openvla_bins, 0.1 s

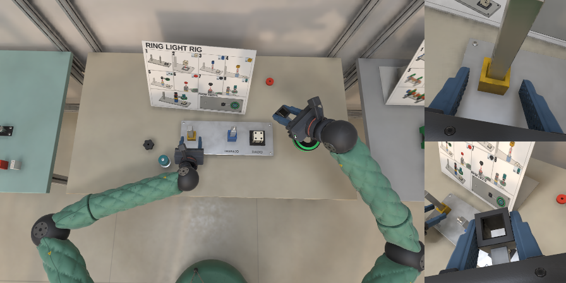R 225 -92 860, -54 -38 75, 72 -67 18, 36. L -87 -6 1095, 2 -67 74, 100 2 0, 62. Base. Camera 1106, 1 -25 -97

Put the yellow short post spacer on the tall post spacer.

128 128 128 128 128 128 0 128 123 133 128 128 128 143 128 128 128
